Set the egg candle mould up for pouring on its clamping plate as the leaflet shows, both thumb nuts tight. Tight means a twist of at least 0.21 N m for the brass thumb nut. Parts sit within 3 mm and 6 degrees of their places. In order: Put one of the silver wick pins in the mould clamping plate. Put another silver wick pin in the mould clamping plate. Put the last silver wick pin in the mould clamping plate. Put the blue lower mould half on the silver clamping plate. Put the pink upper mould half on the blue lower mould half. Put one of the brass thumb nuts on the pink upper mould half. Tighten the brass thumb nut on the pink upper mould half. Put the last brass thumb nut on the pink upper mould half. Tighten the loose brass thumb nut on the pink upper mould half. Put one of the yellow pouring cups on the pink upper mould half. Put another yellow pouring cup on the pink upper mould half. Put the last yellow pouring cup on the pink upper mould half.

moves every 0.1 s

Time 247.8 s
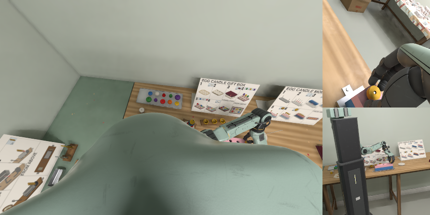C564 R650691278499600500543501410032t520530648i532581650m507581649r486551570e555635272

R500500499500464500500t500498500i499506500r501499506
R499500499500463500500i499501500r501499506
R499500500501464499500r501499505
R500500500501466499500i500499500r500498505
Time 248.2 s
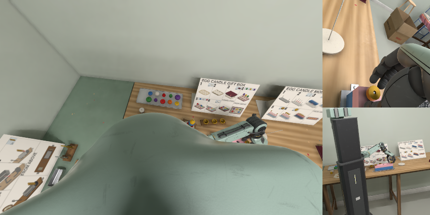C564 R650691278499600500584501446036t520529648i531584650m508583649r487549577e543645264

R500500500501466499500
R500501499501467499500
R500501499501469499500r500500501
R501500500501469500500
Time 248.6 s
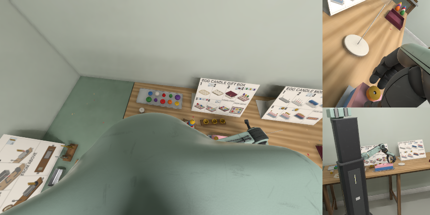C564 R650691278500600499600500493035t520529648i531583650m508583649r487548580e537649257

R500500500501469500500
R501499500501469500500
R500500499501469500500
R501500499501469500500
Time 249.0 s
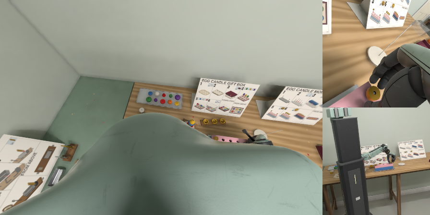C564 R650691278500600499592500540035t520529648i531583650m508583649r487548580e539649252

R500500500501468501500
R500499500501468501500
R500500500501467501500
R500500500501466501500
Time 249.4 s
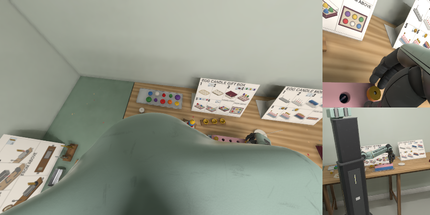C564 R650691278500600499561501579035t520529648i531583650m508583649r487548580e548644249

R501499500501464501500
R501499499501465501500t500502500i500497500m500498500
R500499499501468501500t500504500i500496500m500496500
R499499500501470501500i500496500
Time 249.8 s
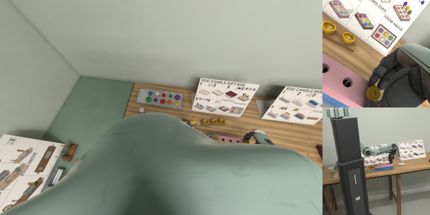C564 R650691278500600500514500599030t520532648i531580650m508581649r487548580e563634247

R500499500501472501500t500503500i500496500m500496500
R500499500500476501500t500503500i500496500m500496500
R500499500500481501500t499503500i500496500m500496500
R500499500500489500500t499503500i500496500m500496500
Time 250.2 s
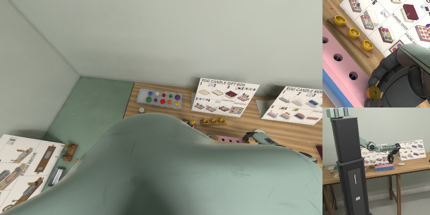C564 R650691278500600500480499598023t520534649i531576650m508576649r487548580e576620247

R500499500500498500500t499498500i500496500m500496500
R499500501500508500500i499500500m500496500
R500500500500516500500t500505499i500499500m500499500
R500500499500522500500t501514497i499496498m500497498r500500497
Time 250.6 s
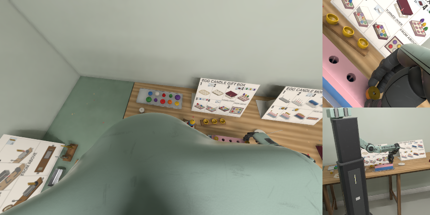C564 R650691278500600500495500600022t519534648i531575650m508575650r487548580e572624247

R499500499500527500500t502520495i499492497m499494496r500500496
R499500500500529500500t502518495i499491497m499492496
R500500501500530500500t503517495m499491496r500500496
R500500501500533500500m500492497
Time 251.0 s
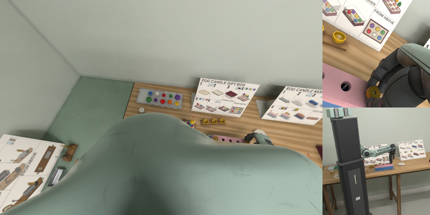C564 R650691278499600500540500592017t518537648i531573649m507573648r487548575e559637247

R500500501499536500500r500500497
R500500501499536499500r500501497
R499500501500534499500
R500500501500532499500t504517495i498491497r500501497
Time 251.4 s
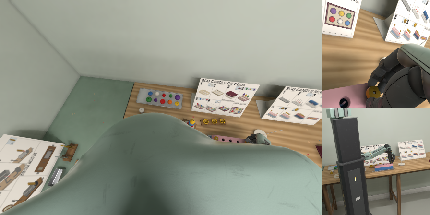C564 R650691278499600501581500558017t518537648i531573649m508573649r487549571e545646250

R500500501499531500500
R500500501499532500500r500501497
R500500501499532499500
R500500501499531499500
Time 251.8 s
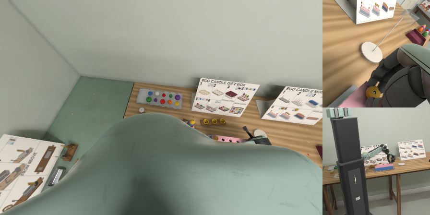C564 R650691278500600500599500513017t518537648i531573649m508573649r487550568e538649253

R500500501499531500500t505517495m500493498r500502499
R500500501499531500500
R500500501499531500500
R500500501499532500500
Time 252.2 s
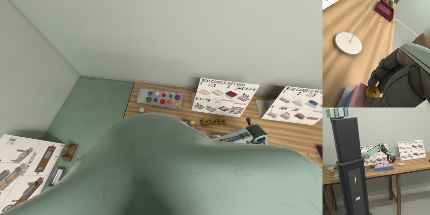C564 R650691278500600501594500466017t519537648i531573649m508573649r487552567e538649259

R500500501499533501500
R501500501499534501500
R501500501499536501500
R501500501499538501500
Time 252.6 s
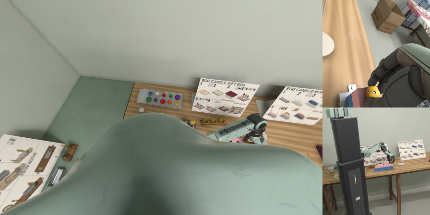C564 R650691278500600501563501423017t519537648i531573649m508573649r487552567e546644266

R501500501499537501500
R501500501499534501500
R501500501499530501500
R501500500500528501500
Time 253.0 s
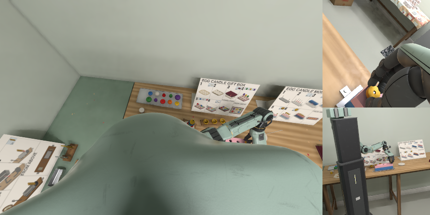C564 R650691278500600500518500402017t519537648i531573649m508573649r487552567e559632273

R501500500500526501500
R501500500500523501500
R500500500500516501500
hold
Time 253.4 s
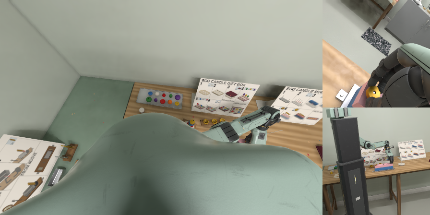C564 R650691278500600500489500401017t519537648i531573649m508573649r487552567e570620277

hold
R500500500500500500500
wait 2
Rt502509498i499495499m500497499
R501500500500498500500t500499500i500499500m500499500
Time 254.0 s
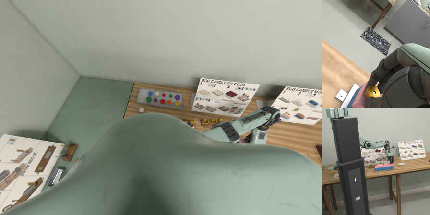C564 R650691278500600500489500401017t519537648i531573649m508573649r487552567e570620277

R501500500500491500500i500501500m500501500
R501500500500484500500
R500500500500478500500t501500500i500501500m500501500
R500500500500473500500t500499500i500501500m500502500
